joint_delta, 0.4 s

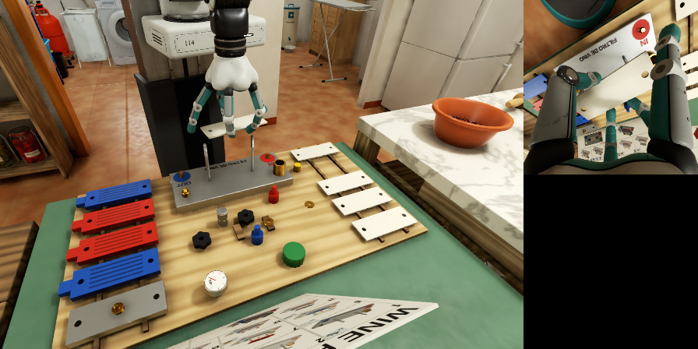R joints 13 18 131 0 30 -8, 447 -88 188, 3 0 -100, 100 -9 3, 56, tips 0 -36 146, 98 -32 142, 21 30 146, -21 29 146, -90 -30 145. Torso joints 755. Base. Camera 914 -367 481, -61 48 -63, 60 80 3

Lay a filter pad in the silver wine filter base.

R519533500496468575486t500507497i502499498m498494499r502493498l501501500 B500500500
